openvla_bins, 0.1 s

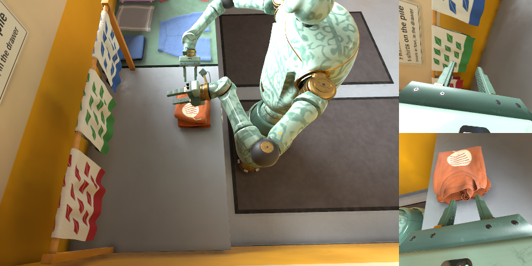R -50 -292 1246, 1 98 18, -100 2 0, 44. L -108 -141 913, -96 13 23, 26 39 88, 49. Base. Camera 1896, -1 -41 -91

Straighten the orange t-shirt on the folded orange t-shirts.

128 131 128 128 128 128 102 128 128 128 128 128 128 114 128 128 128
